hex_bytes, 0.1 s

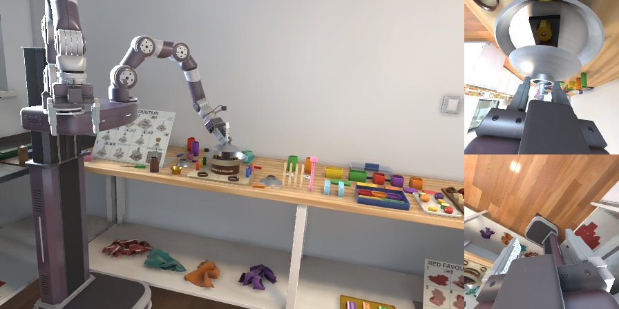R -414 201 940, 0 100 0, -87 0 -49, 94. L -6 371 1676, 61 71 -34, 50 -1 87, 45. Base. Camera 1337, 1 25 97, 100 -6 0

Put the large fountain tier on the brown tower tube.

8008008008008008000008127FD80F8008008009BE800800800
